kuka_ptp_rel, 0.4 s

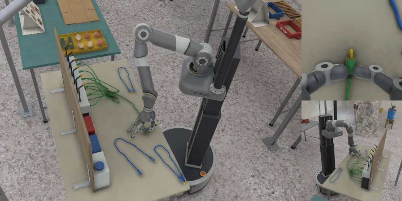R joints -3 69 29 128 39 -24 -41, 328 267 821, -1 27 -96, 87 47 12, 6, tips 0 -18 156, 30 96 176, 0 11 160, -30 101 173. Torso joints 943. Base. Camera 231 1498 2454, 5 -68 -73, -98 -17 9

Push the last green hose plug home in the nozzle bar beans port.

PTP_REL {A1 5.51, A2 -0.94, A3 4.86, A4 2.35, A5 -1.24, A6 -1.64, A7 4.16}
GRIP(0.0)
SET_thumb({thumb_x 0.0, thumb_y -8.5, thumb_z 6.1})
SET_index({index_x 0.0, index_y -3.8, index_z 1.8})
SET_middle({middle_x 0.0, middle_y 12.8, middle_z 10.7})
SET_ring({ring_x 0.0, ring_y -8.7, ring_z 3.9})
